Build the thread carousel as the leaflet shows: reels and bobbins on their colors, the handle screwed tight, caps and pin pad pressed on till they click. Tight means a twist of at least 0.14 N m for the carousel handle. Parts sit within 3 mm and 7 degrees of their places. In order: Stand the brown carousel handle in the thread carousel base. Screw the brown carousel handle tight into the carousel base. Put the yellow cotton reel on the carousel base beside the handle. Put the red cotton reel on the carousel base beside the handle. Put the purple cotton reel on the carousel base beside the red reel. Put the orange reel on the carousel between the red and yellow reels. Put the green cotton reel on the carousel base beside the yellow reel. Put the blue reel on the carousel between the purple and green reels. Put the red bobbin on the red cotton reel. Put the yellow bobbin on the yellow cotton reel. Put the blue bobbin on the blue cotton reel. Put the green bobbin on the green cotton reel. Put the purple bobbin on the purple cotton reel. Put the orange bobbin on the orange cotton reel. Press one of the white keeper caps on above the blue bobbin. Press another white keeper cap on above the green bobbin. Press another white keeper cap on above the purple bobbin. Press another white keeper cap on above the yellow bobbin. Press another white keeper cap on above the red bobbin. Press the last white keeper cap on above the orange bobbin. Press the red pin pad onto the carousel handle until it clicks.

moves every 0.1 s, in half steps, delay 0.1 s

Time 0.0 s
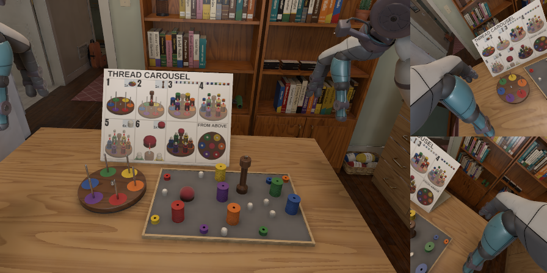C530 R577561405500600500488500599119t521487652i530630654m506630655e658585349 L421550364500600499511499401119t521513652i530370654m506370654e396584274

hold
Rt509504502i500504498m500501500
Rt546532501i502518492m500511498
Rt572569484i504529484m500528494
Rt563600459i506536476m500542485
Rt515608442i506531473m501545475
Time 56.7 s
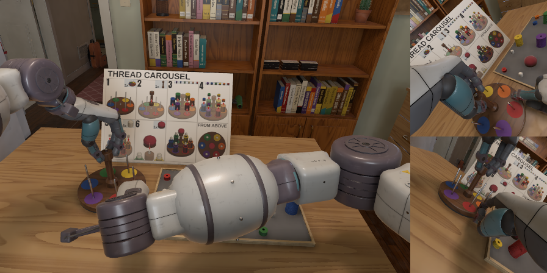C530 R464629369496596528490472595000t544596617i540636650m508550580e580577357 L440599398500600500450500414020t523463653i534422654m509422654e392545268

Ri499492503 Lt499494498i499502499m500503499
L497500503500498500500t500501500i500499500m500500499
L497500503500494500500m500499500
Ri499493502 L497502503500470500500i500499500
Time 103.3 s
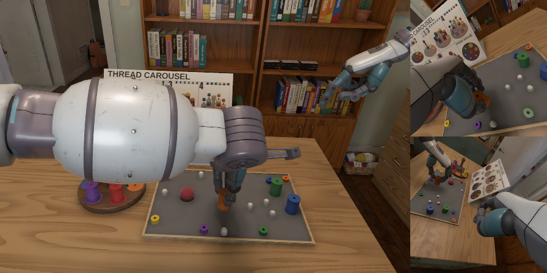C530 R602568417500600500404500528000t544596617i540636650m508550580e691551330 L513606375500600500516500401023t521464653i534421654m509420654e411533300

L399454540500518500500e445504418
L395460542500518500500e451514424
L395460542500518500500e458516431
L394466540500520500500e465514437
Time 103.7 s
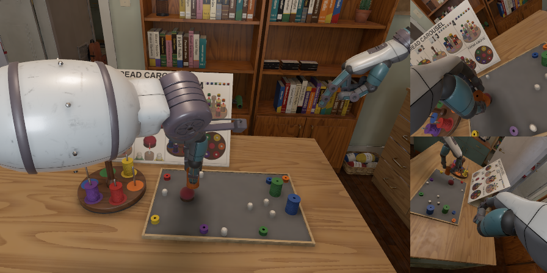C530 R602568417500600500404500528000t544596617i540636650m508550580e691550330 L492597383500600500503500400023t521464653i534421654m509420654e400535284

L395470542500520500500e471514446
L397472543500518500500e477514457
L402480540500516500500e482512464
L415488535501514499500
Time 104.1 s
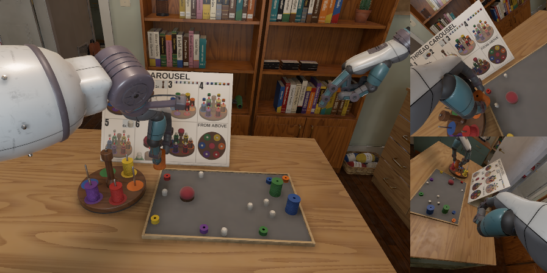C530 R602568417500600500404500528000t544596617i540636650m508550580e691551330 L473591391500600499490499400023t521464653i534421654m509420654e396537276

L430500528503512500500
L451512520501508501500
L469522512500506500500
L486528506
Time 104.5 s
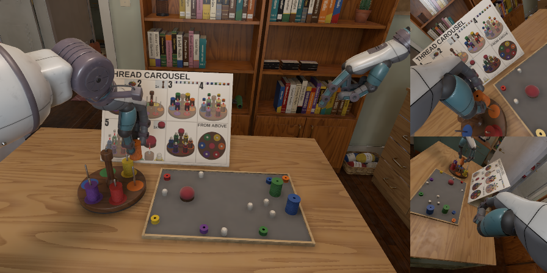C530 R602568417500600500404500528000t544596617i540636650m508550580e691551330 L458591397500600500481500402023t521464653i534421654m509420654e394540272

L494526503
L500518500501500501500
hold
hold
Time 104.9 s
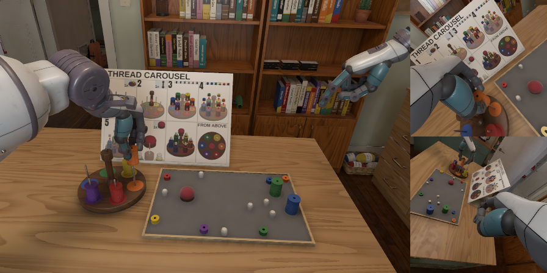C530 R602568417500600500404500528000t544596617i540636650m508550580e691551330 L456596398500600500480500402023t521464653i534421654m509420654e394542272

hold
L499504499
L497508497
L497512497
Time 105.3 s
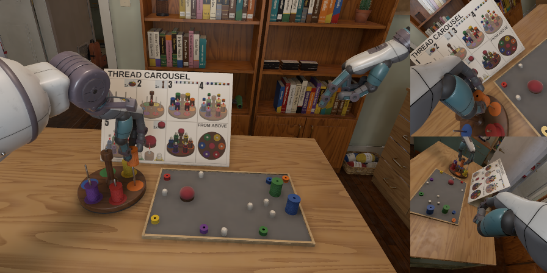C530 R602568417500600500404500528000t544596617i540636650m508550580e691551330 L456597397500600500480500402023t521464653i534421654m509420654e394542272

L499512499
L500512500
L500512500t500489497i499505499e501496501
hold
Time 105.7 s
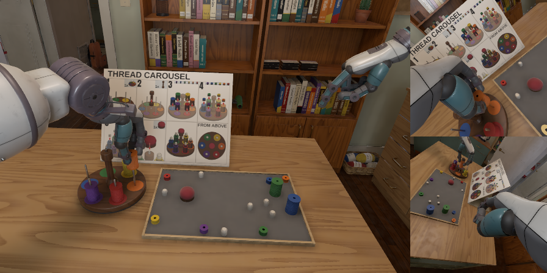C530 R602568417500600500404500528000t544596617i540636650m508550580e691551330 L456599397500600500480500402023t521464653i534421654m509420654e394543272

L500502500
hold
hold
L500512500
L500524500
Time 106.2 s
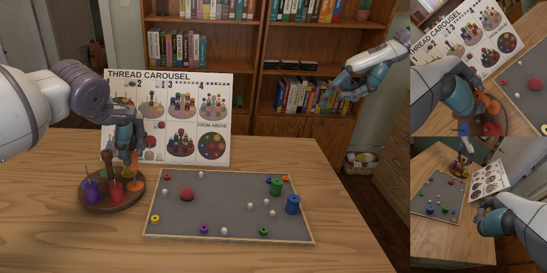C530 R602568417500600500404500528000t544596617i540636650m508550580e691551330 L456600397500600501480501402023t521464653i534421655m509420654e394542272

L500538500
L499542501
L500544500
L500542500
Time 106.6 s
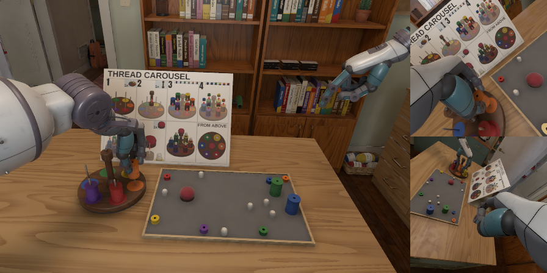C530 R602568417500600500404500528000t544596617i540636650m508550580e691551330 L456608397500600500480500402023t521464653i534421655m509420654e393546272

L500534500
L500528500e500502500
L500518500
L500512500t500492498i500504499m500504499
